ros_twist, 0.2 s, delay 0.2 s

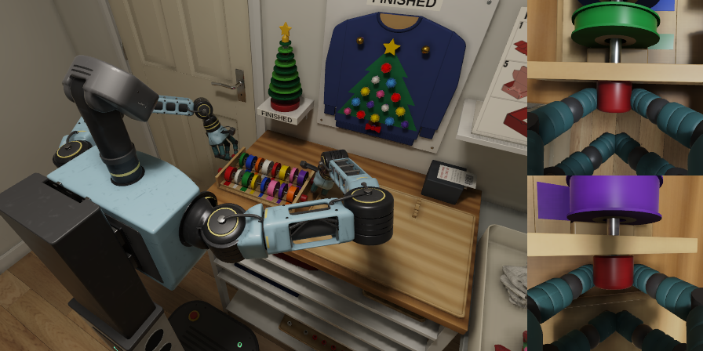R 563 -248 37, 41 29 -86, 89 5 44, 17, tips 18 -17 131, 19 16 130, -19 6 126, -19 -5 127. L 542 128 37, 8 -36 -93, -100 -6 -6, 17, tips 19 15 129, 19 -17 131, -19 -5 130, -19 5 130. Base. Camera -218 -510 802, 63 40 -66, 51 -86 -4

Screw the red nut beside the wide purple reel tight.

right_twist: {linear: {x: 0.002, y: 0.001, z: 0.000}, angular: {x: -0.11, y: 1.11, z: -0.02}}
right_gripper: {position: 0.000}
right_thumb: {thumb_x: -0.001, thumb_y: -0.016, thumb_z: 0.020}
right_index: {index_x: 0.000, index_y: 0.015, index_z: 0.024}
right_middle: {middle_x: 0.000, middle_y: 0.008, middle_z: 0.019}
right_ring: {ring_x: 0.000, ring_y: -0.010, ring_z: 0.015}
left_twist: {linear: {x: -0.001, y: -0.001, z: -0.001}, angular: {x: 0.07, y: -1.18, z: -0.05}}
left_gripper: {position: 0.002}
left_thumb: {thumb_x: 0.000, thumb_y: 0.000, thumb_z: 0.000}
left_index: {index_x: 0.000, index_y: 0.000, index_z: 0.000}
left_middle: {middle_x: 0.000, middle_y: 0.000, middle_z: 0.000}
left_ring: {ring_x: 0.000, ring_y: 0.000, ring_z: 0.000}
cmd_vel: {linear: {x: 0.000, y: 0.000}, angular: {z: 0.00}}
